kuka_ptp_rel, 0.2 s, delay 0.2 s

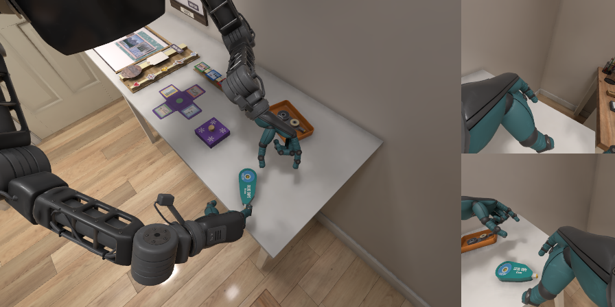R joints 40 25 -43 71 91 -64 -12, 559 -53 101, -45 50 -74, 74 67 0, 49, tips 15 3 125, 15 90 126, 6 43 74, -10 40 66. L joints 13 24 -37 113 -10 -70 105, 565 111 125, 47 -48 -74, -70 -72 2, 47, tips 15 -4 124, 15 -89 126, 6 -44 74, -10 -40 66. Torso joints 520. Camera 724 -159 631, -44 33 -83, 66 75 -6

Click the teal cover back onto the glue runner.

END
